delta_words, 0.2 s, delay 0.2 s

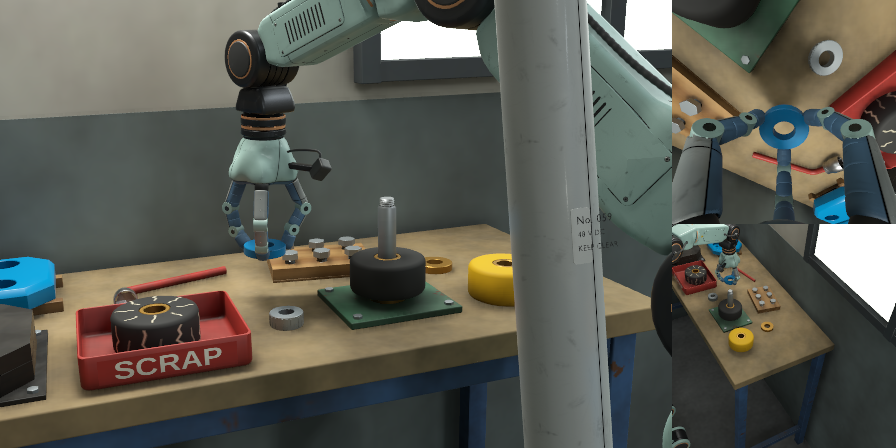R -104 289 1011, -3 100 3, -86 -1 -50, 49, tips 0 -32 146, 28 16 146, -29 17 146. Base. Camera 377, -1 25 97, 100 2 0

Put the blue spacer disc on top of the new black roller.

R right 26 up 55 near 3 tipaway 13 tipleft 10 close 15t500526489i468481482m532481482 B500500500
